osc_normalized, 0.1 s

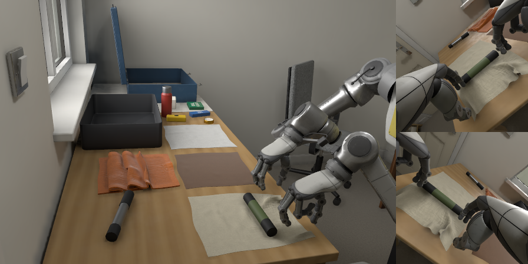R 533 -92 53, 0 0 -100, 100 5 0, 46, tips 13 20 135, 26 82 136, 7 82 135, -11 44 71. L 537 86 52, 0 0 -100, -99 12 0, 55, tips 13 -15 134, 26 -85 136, 7 -86 135, -11 -44 72. Base. Camera 990 695 551, -24 -90 -36, -97 24 5

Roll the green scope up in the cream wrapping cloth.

[0.000, 0.000, -0.023, 0.000, 0.000, 0.000, 0.11, 0.000, 0.000, 0.000, 0.000, 0.000, 0.000, 0.000, 0.000, 0.000, 0.000, 0.000, 0.000, -0.002, -0.008, -0.023, 0.000, 0.000, 0.000, 0.08, 0.001, -0.013, -0.001, 0.000, 0.000, 0.000, 0.000, 0.000, 0.000, 0.000, 0.000, 0.000, 0.000, 0.000, 0.000]
